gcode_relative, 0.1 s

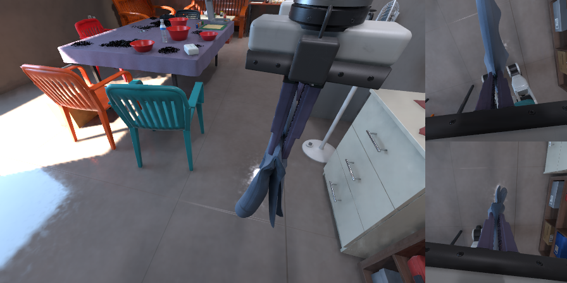R 563 -91 311, 0 0 -100, -23 -97 0, 9. L 373 -48 311, 0 0 -100, -22 -97 0, 7. Base. Head 11 42. Camera 152 16 507, 73 14 -67, 19 -98 0

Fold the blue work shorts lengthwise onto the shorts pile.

T1 G91 G1 X0.0 Y0.0 Z0.0 A0.0 B0.0 C0.0 S6.0
T2 G91 G1 X-0.3 Y0.3 Z-0.1 A0.0 B0.0 C0.0 S4.3
M100 (base) 10.4 0.3 2.1
